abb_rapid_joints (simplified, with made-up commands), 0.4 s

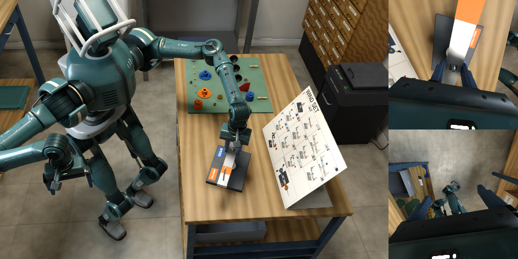R joints 136 101 -112 135 -80 112 -104, 258 -386 193, 0 -1 -100, -62 -78 1, 110. L joints 103 18 -113 64 110 -79 -30, 580 124 128, 1 -1 -100, -95 -32 -1, 36. Torso joints 386. Base. Camera 927 -685 1182, -37 56 -74, 81 58 4
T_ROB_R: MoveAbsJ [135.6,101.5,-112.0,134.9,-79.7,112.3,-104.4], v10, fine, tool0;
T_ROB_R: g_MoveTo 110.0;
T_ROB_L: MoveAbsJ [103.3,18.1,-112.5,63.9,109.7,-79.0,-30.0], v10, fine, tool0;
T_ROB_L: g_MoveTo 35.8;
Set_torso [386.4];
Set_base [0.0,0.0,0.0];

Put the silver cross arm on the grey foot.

T_ROB_L: MoveAbsJ [103.2,18.1,-112.5,63.8,109.7,-78.9,-30.1], v10, fine, tool0;
T_ROB_L: g_MoveTo 46.8;
Set_base [-0.3,0.1,0.0];
